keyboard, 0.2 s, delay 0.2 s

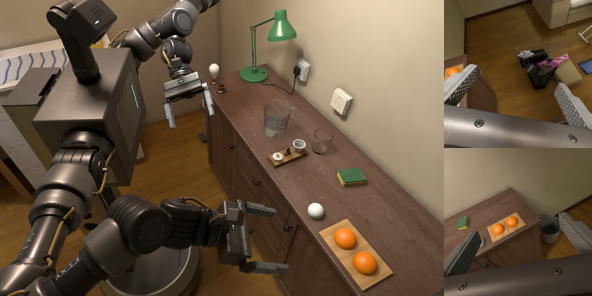R 101 562 281, 90 42 6, 7 1 -100, 110. L -92 548 638, 23 52 -82, -94 34 -5, 110. Base. Camera 984, -1 72 69, 100 1 0

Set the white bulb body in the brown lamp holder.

B 43 0 -0.8
